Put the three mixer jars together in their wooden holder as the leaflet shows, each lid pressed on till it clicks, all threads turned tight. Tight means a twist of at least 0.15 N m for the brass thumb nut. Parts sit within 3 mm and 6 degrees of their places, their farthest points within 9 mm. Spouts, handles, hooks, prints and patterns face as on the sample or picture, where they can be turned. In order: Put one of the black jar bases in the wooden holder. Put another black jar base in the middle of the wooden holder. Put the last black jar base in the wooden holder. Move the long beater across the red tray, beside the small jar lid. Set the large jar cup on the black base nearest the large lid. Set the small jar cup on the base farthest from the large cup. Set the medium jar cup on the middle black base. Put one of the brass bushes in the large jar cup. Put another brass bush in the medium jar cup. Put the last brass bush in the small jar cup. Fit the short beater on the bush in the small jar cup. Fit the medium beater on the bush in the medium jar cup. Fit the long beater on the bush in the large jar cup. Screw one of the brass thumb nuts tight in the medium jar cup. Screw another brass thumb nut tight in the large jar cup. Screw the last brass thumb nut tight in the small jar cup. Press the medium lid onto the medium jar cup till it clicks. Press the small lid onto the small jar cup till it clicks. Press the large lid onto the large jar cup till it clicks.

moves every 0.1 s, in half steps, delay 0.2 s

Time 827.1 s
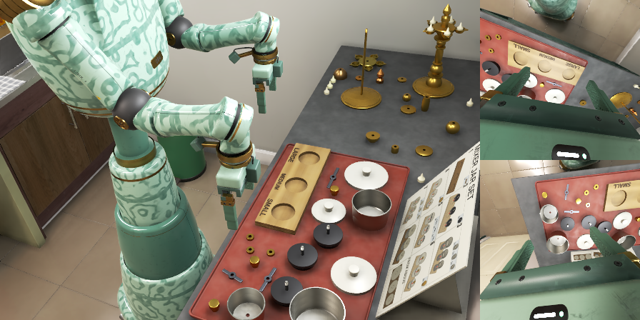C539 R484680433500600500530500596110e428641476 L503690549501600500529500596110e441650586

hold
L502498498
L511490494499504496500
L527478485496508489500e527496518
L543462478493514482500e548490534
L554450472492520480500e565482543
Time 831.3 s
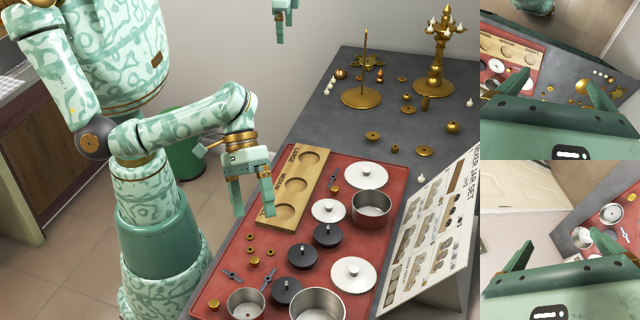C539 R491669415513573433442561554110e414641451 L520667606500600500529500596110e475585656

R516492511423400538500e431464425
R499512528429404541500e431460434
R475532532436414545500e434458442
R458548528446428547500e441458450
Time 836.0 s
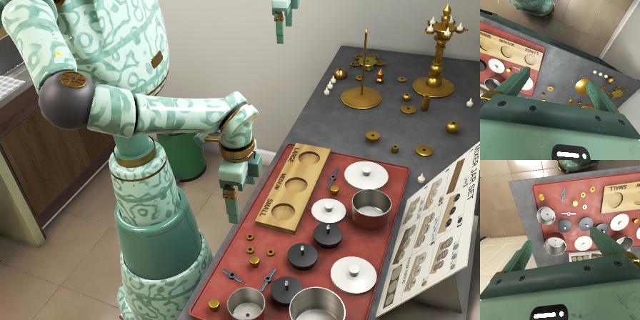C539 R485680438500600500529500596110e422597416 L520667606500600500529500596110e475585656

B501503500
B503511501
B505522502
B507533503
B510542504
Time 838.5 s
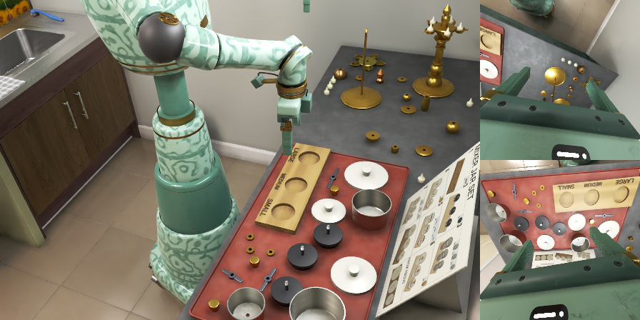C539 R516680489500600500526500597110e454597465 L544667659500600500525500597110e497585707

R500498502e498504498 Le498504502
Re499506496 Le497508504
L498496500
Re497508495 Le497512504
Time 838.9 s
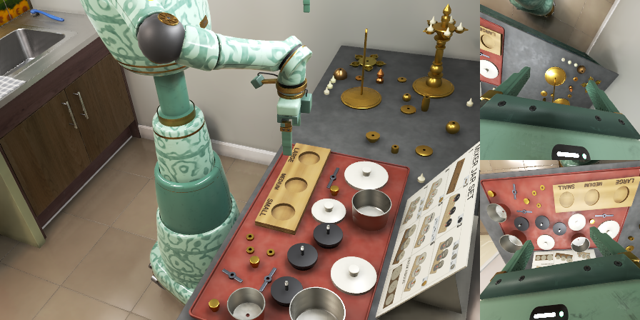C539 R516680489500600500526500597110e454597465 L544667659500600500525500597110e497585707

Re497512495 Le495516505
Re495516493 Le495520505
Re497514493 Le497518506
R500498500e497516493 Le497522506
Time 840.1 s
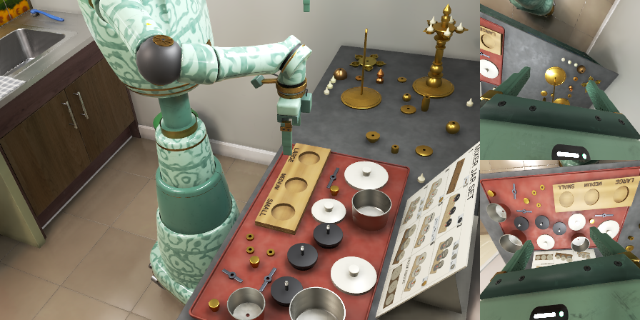C539 R516680489500600500526500597110e452607461 L544667659500600500525500597110e495598710

Re497526493 Le497534504
R500498500e499526496 Le500536502
Re499522496 Le500532502
Re499522496 Le500528500
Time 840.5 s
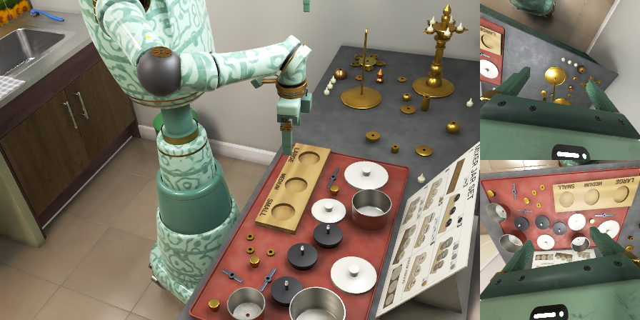C539 R516680489500600500526500597110e451612460 L544667659500600500525500597110e494605711

Re499522496 Le502528500
Re501522496 Le502530500
Re501524496 Le502534500
Re501526496 Le502534500
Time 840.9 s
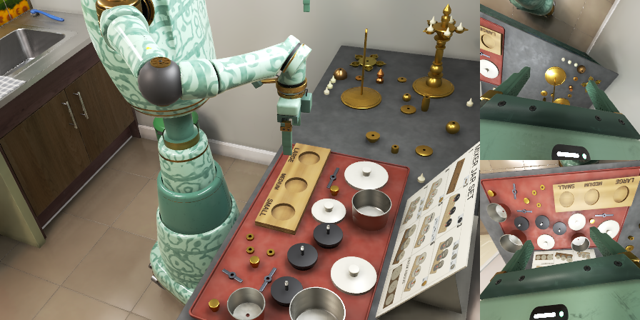C539 R516680489500600500526500597110e451617459 L544667659500600500525500597110e494611711

Re501526496 Le504534499
Re501526496 Le504534499
R500500500e503526496 Le504534499
Re502524498 L500500500e505532497
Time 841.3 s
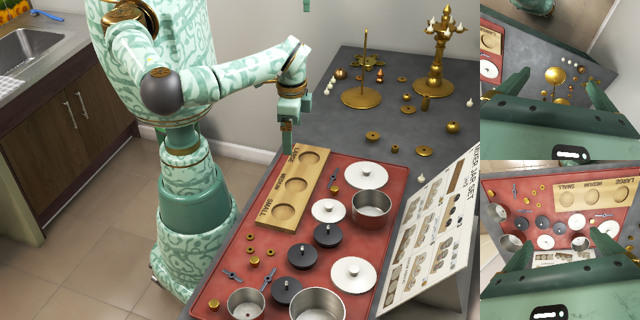C539 R516680489500600500526500597110e451622458 L544667659500600500525500597110e494618711

Re502520498 Le507528497
Re502516498 Le505522497
Re502516498 Le504520499
Re502516498 Le504518499
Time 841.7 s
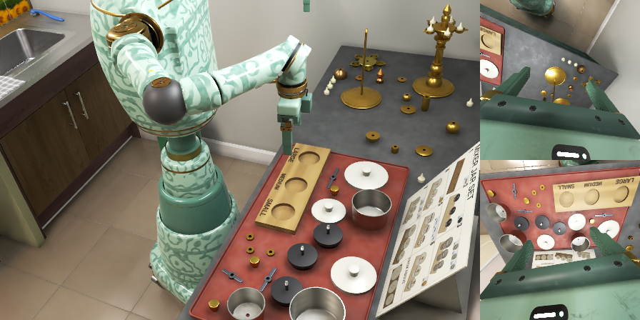C539 R516680489500600500526500597110e451627458 L544667659500600500525500597110e495625711

R500500500e502512498 L500500500e504514499
Re502510498 Le502512498
hold
Re500506500 Le502508498
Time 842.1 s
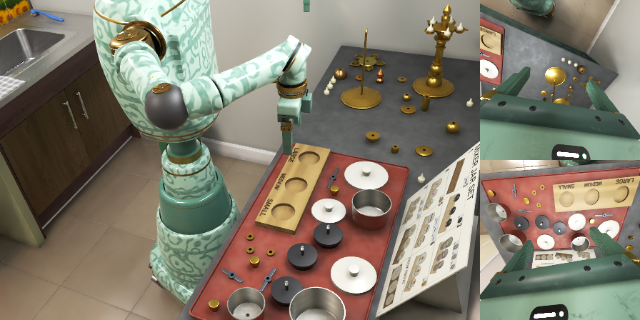C539 R516680489500600500526500597110e451630457 L544667659500600500525500597110e496629711

R500500500 L500500500
hold
hold
hold
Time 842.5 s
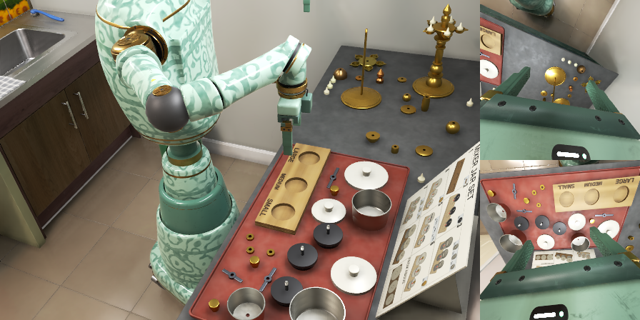C539 R516680489500600500526500597110e451631457 L544667659500600500525500597110e496630710

R498504500 L498504500
R500512500e500510498 L500512500e502514500
R500522500e502522498 L500522500e504528499
R500534500e503534496 L500534500e504540501
R500542500e503540496 L500542500e504546501
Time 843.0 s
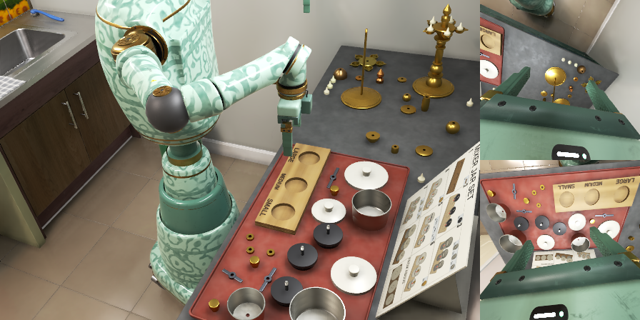C539 R516681489500600500526500597110e451632457 L544668659500600500525500597110e497631710

R500552500e503546494 L500552500e504550503
R500554500e503548494 L500554500e504552501
R500552500e505550495 L500552500e506554501
R500548500e505550495 L500550500500500502500e506554501
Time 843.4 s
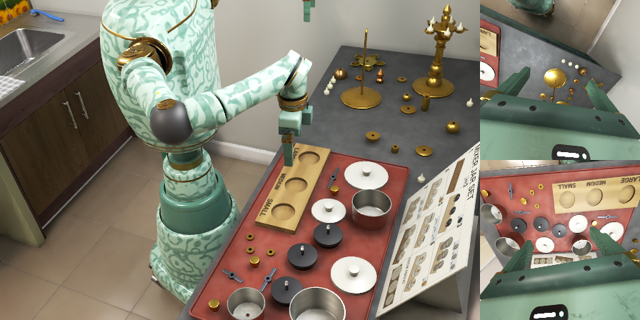C539 R516690489500600500526500597110e452640456 L544677659500600500525500597110e497640711

R500546500e505548495 L500546500e506550501
R498542500e505544495 L498542500e506546501
R498540500e505544495 L500540500e504546501
R500544500e505544495 L500544500e504548501
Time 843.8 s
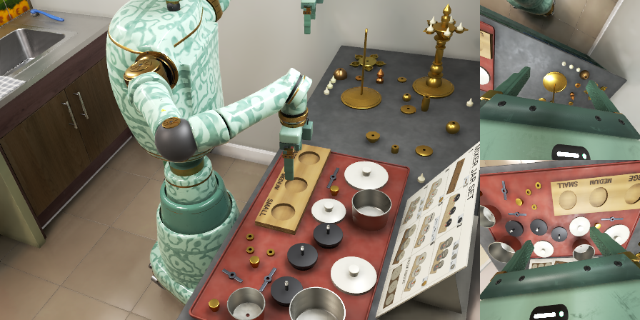C539 R516701489500600500526500597110e453651455 L545688659499600500525500597110e498651711

R500540500e505540495 L500538500e504544501
R500538500500500502500e505540495 L498538500e504542503
R498536500e505540495 L498536502e504540503
R498538500e503538494 L500538502e504540503
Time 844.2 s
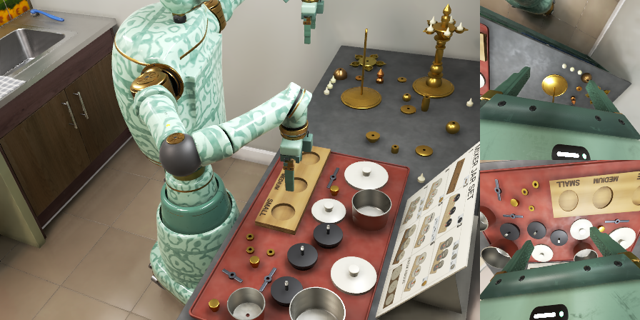C539 R516709489500600500526500597110e454659454 L545697659499600500525501597110e499661711

R500534500e501536494 L500534500e506540503
R500532500e503536494 L498532500e506538501
R500532500e503536494 L498532500e504536501
R498532502e501534494 L500532500e504536503
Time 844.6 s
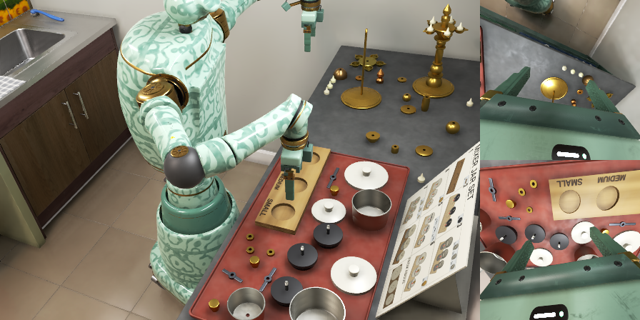C539 R516717489499600500526501597110e455667453 L545704659499600500525501597110e500669712

R498530502e501532494 L500530500e504536503
R498528500e501532494 L498528502e504534503
R500528500e502534492 L498530500e504536503
R498528500500500498500e503538493 L498528500e506540501
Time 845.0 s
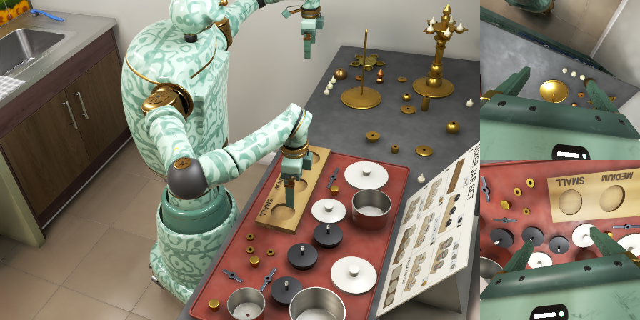C539 R516725489499600500526501597110e455676451 L545712659499600500525501597110e501679712

R498522500e502534492 L498522500500500498500e506538501
Re501518496 L498510502e500524498
R498500502
hold
